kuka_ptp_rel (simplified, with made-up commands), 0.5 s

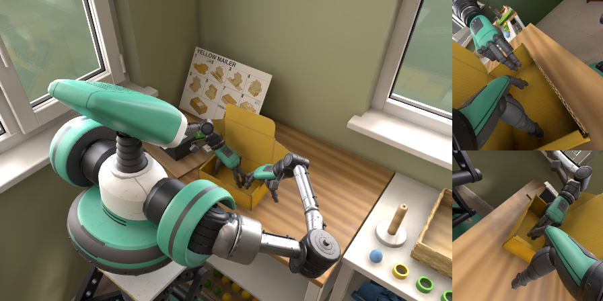R joints 57 50 -61 99 95 -67 -55, 452 -121 864, 1 0 -100, -3 100 0, 96, tips 15 -12 123, 24 106 124, 6 106 126, -10 40 66, -22 39 60. L joints 50 34 -57 92 81 -67 -47, 465 40 824, 0 -2 -100, -4 100 -2, 96, tips 15 12 123, 24 -106 124, 7 -106 125, -10 -40 66, -21 -39 60. Torso joints 265. Base. Camera -333 -578 1886, 58 46 -67, 61 -79 -1

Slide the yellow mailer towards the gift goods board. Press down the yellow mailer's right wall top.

R: PTP_REL {A1 -1.36, A2 -0.52, A3 -0.29, A4 -2.26, A5 0.19, A6 0.43, A7 -3.43}
L: PTP_REL {A1 -0.95, A2 -0.79, A3 -0.57, A4 -1.06, A5 -1.16, A6 1.51, A7 0.07}
